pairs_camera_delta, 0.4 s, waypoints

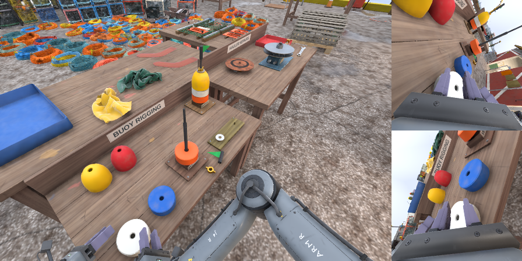R -161 353 579, -39 -35 85, 71 47 52, 32. L -305 347 584, 44 -34 83, 71 -43 -55, 32. Base. Head -16 46. Camera 1446, 0 -69 -72

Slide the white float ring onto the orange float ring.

R: position x=+0 y=+2 z=+3 rotation rx=+0.0 ry=+0.0 rz=+0.1 | L: position x=+1 y=+2 z=+3 | head pan=+0.0 tilt=-0.5
